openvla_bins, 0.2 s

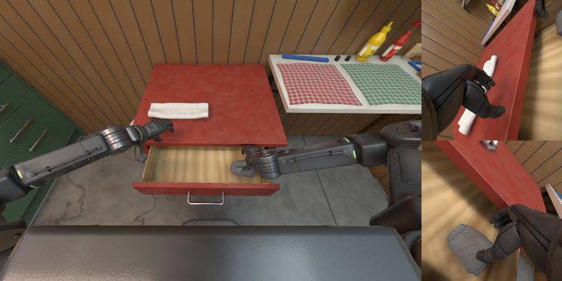R 150 85 647, 0 54 84, -7 -84 54, 59, tips 12 3 104, 18 76 105, 3 74 105, -11 75 102, -23 77 91. L -182 -23 618, 8 21 97, -71 70 -10, 44, tips 12 -11 105, 17 -67 105, 3 -67 105, -11 -68 102, -23 -70 92. Base. Head 0 57. Camera 1346, 0 -54 -84

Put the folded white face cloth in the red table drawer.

127 110 104 128 128 128 173 128 130 128 128 127 128 128 126 128 128 127 128 128 126 128 108 104 141 121 136 146 139 128 128 128 128 128 128 128 128 128 128 128 128 128 128 128 128 128 128 128 128
